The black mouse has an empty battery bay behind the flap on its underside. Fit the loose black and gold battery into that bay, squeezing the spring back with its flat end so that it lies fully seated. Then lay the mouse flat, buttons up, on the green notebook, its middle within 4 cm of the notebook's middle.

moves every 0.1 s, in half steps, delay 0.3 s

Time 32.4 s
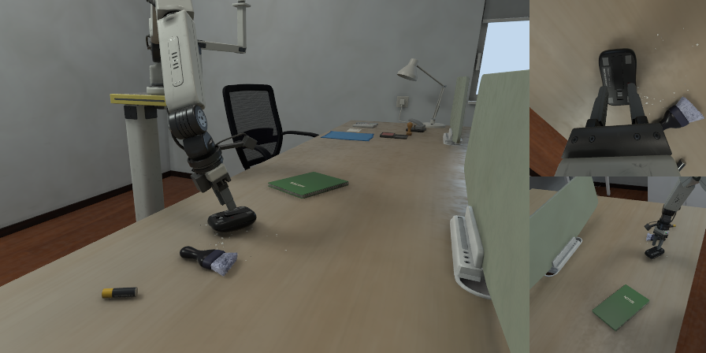C516 R481568422533592521553500415028

hold
hold
hold
hold
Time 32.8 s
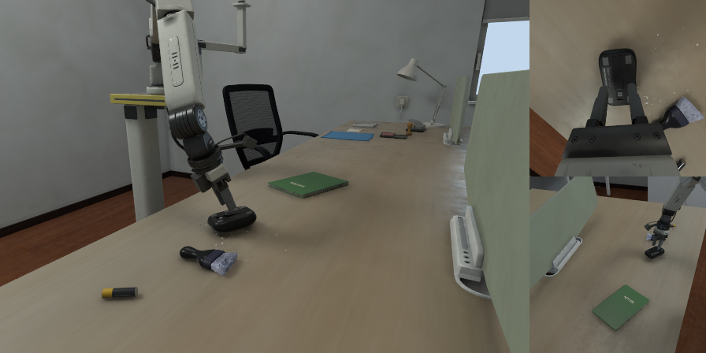C516 R481568422533592521553500415028

hold
hold
hold
hold
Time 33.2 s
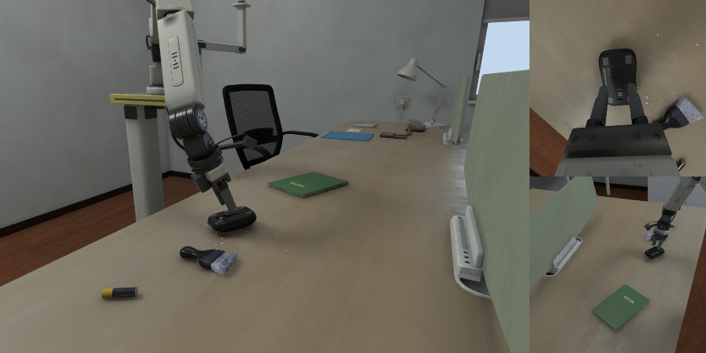C516 R481568422533592521553500415028

hold
hold
hold
hold
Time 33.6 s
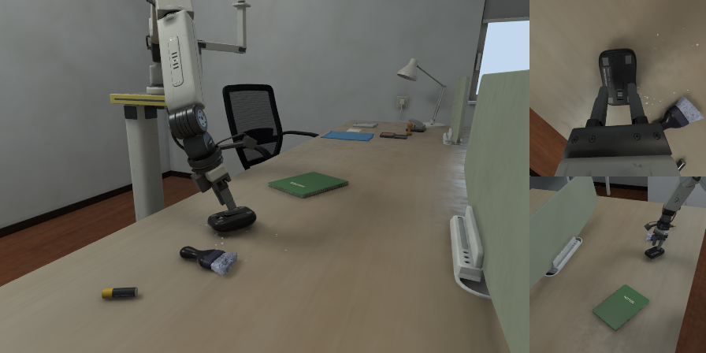C516 R481568422533592521553500415028

hold
hold
R502506500500502498497
R504514500500504496500
